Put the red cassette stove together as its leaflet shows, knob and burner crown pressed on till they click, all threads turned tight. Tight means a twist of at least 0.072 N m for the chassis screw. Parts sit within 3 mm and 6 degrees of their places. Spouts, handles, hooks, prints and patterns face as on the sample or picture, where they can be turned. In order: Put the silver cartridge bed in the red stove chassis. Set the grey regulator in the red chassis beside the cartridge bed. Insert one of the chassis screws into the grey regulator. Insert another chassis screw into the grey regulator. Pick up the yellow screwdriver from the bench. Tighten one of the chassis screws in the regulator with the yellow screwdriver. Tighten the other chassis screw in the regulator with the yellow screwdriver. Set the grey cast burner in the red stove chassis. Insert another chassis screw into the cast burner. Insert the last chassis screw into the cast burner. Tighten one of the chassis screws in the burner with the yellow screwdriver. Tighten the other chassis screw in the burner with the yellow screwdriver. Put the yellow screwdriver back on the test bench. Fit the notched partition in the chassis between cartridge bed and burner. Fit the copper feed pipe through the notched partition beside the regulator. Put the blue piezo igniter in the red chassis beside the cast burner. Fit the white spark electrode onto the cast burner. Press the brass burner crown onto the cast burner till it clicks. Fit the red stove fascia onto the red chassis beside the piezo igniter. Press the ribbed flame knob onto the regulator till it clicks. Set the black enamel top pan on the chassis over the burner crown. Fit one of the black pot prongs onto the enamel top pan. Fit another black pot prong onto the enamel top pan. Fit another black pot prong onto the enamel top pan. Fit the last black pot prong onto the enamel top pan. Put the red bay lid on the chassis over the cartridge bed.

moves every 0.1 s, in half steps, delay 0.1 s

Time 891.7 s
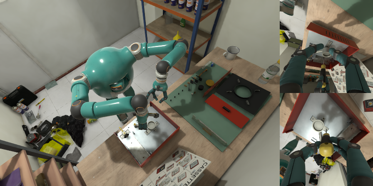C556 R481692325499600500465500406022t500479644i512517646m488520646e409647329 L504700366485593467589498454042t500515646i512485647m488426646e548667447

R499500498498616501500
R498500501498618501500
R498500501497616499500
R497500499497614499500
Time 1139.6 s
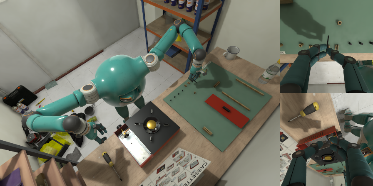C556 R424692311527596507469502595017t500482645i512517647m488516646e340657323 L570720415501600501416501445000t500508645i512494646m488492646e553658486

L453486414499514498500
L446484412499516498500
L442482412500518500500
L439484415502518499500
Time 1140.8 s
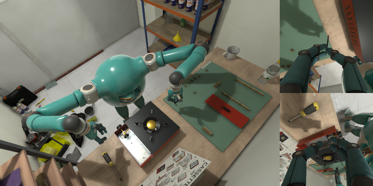C556 R424692311526596507469502595017t500482645i512517647m488516646e340657323 L528710368505600501402505479000t500508645i512494646m488492646e574659424

L403482460499518498500
L405482466499516498500
L407486471500516500500
L419494478500514500500
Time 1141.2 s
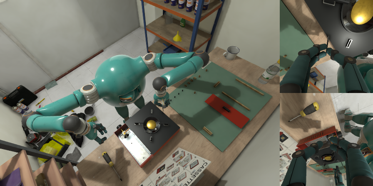C556 R424692311526596507469501595017t500482645i512517647m488516646e340657323 L505706358507600500400507494000t500508645i512494646m488492646e562655395

L436502485498510501500e461486450
L461506491498506501500
L480508496
L493508498
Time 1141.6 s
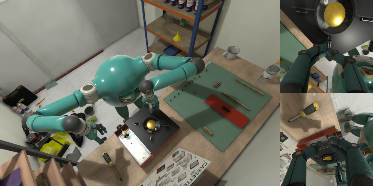C556 R424692311526596507469501595017t500482645i512517647m488516646e340657323 L493706355507600500400507501000t500508645i512494646m488492646e556653387

hold
hold
hold
hold
hold
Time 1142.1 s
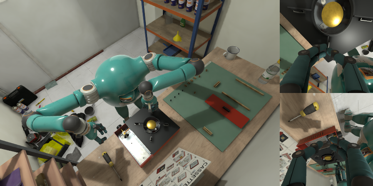C556 R424692311527596507469502595017t500482645i512517647m488516646e340657323 L492707355507600499400507501000t500508645i512494646m488492646e556653386

hold
L498502501
hold
L498504501498502501500
L496504501
hold
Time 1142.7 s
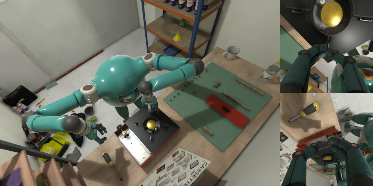C556 R424692311527596507469501595017t500482645i512517647m488516646e340657323 L492708355506600498400506501000t500508645i512494646m488492646e556654386

L500500500
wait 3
L500506500500498500500
L502510499
L502512499
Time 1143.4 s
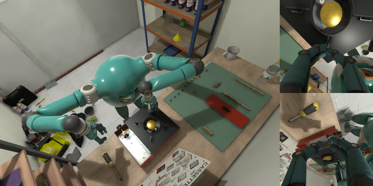C556 R424692311527596507469502595017t500482645i512517647m488516646e340657323 L492709355506600499400506501000t500508645i512494646m488492646e556654386

L500512500
hold
hold
hold
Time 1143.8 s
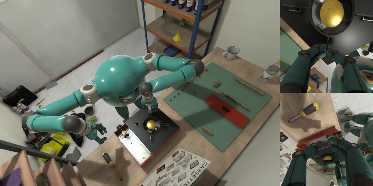C556 R424692311527596507469501595017t500482645i512517647m488516646e340657323 L492710355506600498400506501000t500508645i512494646m488492646e556655386

hold
hold
L500504500
L500508500
L500508500
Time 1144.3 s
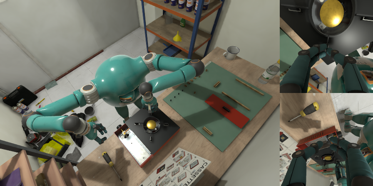C556 R424692311527596507469501595017t500482645i512517647m488516646e340657323 L492711355506600498400506501000t500508645i512494646m488492646e556655386

hold
hold
Lt500490495i500510496m500509496
Lt500496499i500503499m500503499
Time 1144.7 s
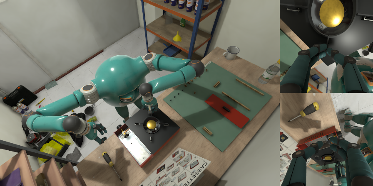C556 R424692311527596507469501595017t500482645i512517647m488516646e340657323 L492712355506600498400506501000t500508645i512494646m488492646e557656386

Lt500501500i500499500m500499500
Lt500502500i500498500m500498500
Lt500503500i500497500m500497500
Lt500504500i500496500m500496500
hold
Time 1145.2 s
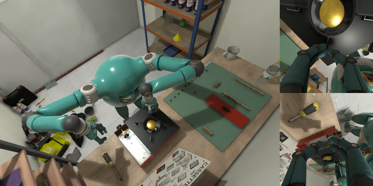C556 R424692311527596507469501595017t500482645i512517647m488516646e340657323 L492712355506600499400506501004t500511645i512491647m488490646e557656386

Li500496500
Lt500501500i500497500
Lt500501500m500499500
hold
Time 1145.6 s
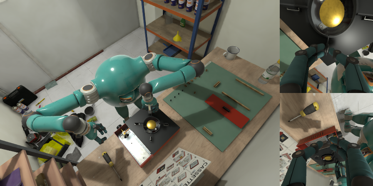C556 R424692311527596507469501595017t500482645i512517647m488516646e340657323 L492712355506600499400506501010t500514645i512487647m488487646e557656386

Li500499500
L500498500
L500492500
L500486500
